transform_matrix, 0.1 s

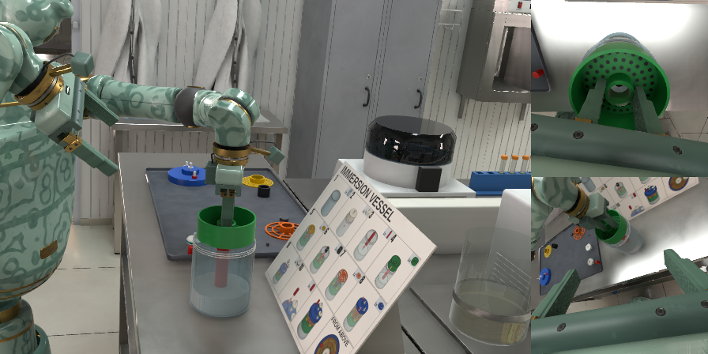R 419 -226 1241, 48 58 -66, 44 -81 -40, 110. L 552 -16 1055, 1 1 -100, 28 -96 -1, 35. Base. Camera 899 -1082 1522, -24 92 -31, 96 28 9
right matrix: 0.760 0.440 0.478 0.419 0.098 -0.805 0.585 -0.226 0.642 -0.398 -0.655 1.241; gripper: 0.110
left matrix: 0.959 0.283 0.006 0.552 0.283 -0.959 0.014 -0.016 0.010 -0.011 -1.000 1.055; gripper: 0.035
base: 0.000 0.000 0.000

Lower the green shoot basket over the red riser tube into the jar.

right matrix: 0.760 0.441 0.478 0.419 0.098 -0.805 0.585 -0.226 0.643 -0.398 -0.655 1.241
left matrix: 0.959 0.282 0.007 0.552 0.282 -0.959 0.012 -0.015 0.010 -0.010 -1.000 1.039; gripper: 0.000
